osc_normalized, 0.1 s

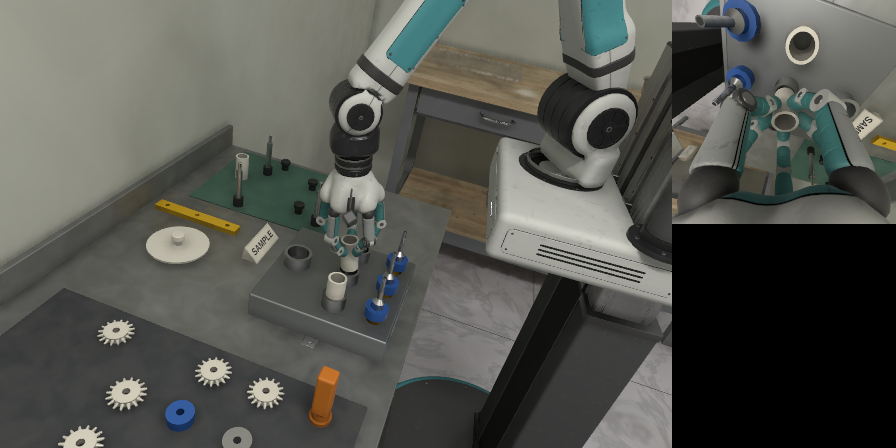R 376 162 133, -12 -5 -99, 74 -67 -6, 26, tips 0 -19 146, 19 -6 146, 13 17 146, -13 17 146, -19 -6 146. Base. Camera 274 879 638, 15 -82 -54, -95 -27 15

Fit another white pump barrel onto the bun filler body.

[-0.002, 0.002, -0.010, 0.000, 0.000, 0.000, 0.86, 0.000, 0.000, 0.000, 0.000, 0.000, 0.000, 0.000, 0.000, 0.000, 0.000, 0.000, 0.000, 0.000, 0.000, 0.000, 0.000, 0.000, 0.000]
